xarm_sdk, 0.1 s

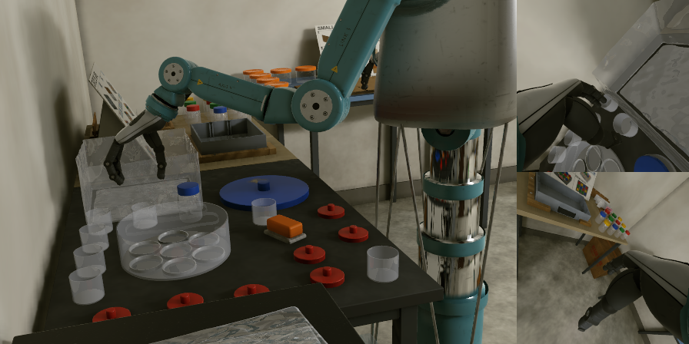R 357 -466 942, 0 0 -100, 100 0 0, 96, tips 15 -12 123, 21 106 124, 4 106 125. L 504 435 910, -1 0 -100, -77 -64 1, 66, tips 15 -6 124, 24 -87 126, 6 -87 125. Base. Camera -342 1220 1262, 55 -78 -31, -83 -56 -6
right.set_servo_cartesian([356.5, -466.1, 941.5, -180.0, 0.1, 90.0])
right.set_gripper_position(850)
right.move_thumb(15.0, -12.0, 123.1)
right.move_index(21.2, 105.6, 124.3)
right.move_middle(4.0, 106.3, 125.3)
left.set_servo_cartesian([503.7, 434.9, 910.0, 179.5, 0.1, -50.1])
left.set_gripper_position(588)
left.move_thumb(15.4, -6.0, 124.4)
left.move_index(23.8, -87.4, 125.6)
left.move_middle(5.9, -87.4, 125.3)
base.move(0.0, 0.0, 0.0)

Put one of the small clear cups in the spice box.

left.set_servo_cartesian([505.5, 436.4, 889.0, 179.8, 0.0, -50.1])
left.set_gripper_position(534)
left.move_thumb(15.4, -14.0, 124.4)
left.move_index(23.8, -83.4, 125.6)
left.move_middle(5.9, -84.4, 125.3)
